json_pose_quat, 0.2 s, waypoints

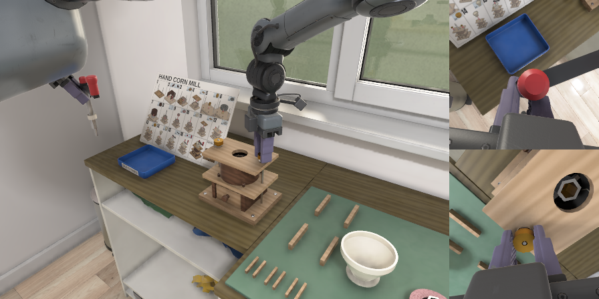R 401 -328 955, 0 0 -100, 79 61 0, 25. L 453 239 1044, 23 -52 -82, -91 -42 0, 15. Base. Camera -299 -462 1366, 83 28 -49, 30 -95 -3
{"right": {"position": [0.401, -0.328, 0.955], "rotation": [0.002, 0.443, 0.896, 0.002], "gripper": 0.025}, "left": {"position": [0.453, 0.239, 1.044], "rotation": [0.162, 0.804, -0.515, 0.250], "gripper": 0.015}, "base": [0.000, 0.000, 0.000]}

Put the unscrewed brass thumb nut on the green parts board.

{"right": {"position": [0.402, -0.327, 0.960], "rotation": [0.002, 0.392, 0.920, 0.002], "gripper": 0.000}, "left": {"position": [0.453, 0.239, 1.045], "rotation": [0.164, 0.803, -0.515, 0.251], "gripper": 0.000}}
